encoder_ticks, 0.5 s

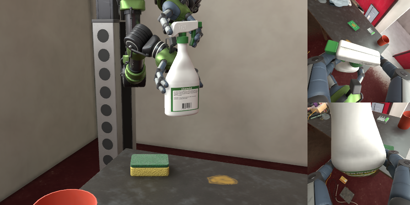R joints 63 -3 130 51 -83 69, 397 -596 189, 54 -63 -56, -75 -66 0, 95, tips 0 -56 145, 12 56 147, -12 57 146. L joints -65 60 50 45 -50 88, 398 -599 330, 38 -68 -63, -69 -66 30, 69, tips 0 45 145, 12 -39 146, -12 -44 147. Torso joints 557. Camera 624 -1460 364, -33 91 -25, 94 34 0
2766,2009,3526,2633,1099,2832,95,0,-56,145,12,56,147,-12,57,146,1303,2735,2616,2557,1484,3048,69,0,45,145,12,-39,146,-12,-44,147,557

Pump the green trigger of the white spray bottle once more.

2767,2006,3530,2635,1105,2838,80,0,-29,145,12,34,147,-12,33,147,1307,2730,2627,2548,1477,3052,85,0,56,146,12,-55,146,-12,-56,147,557
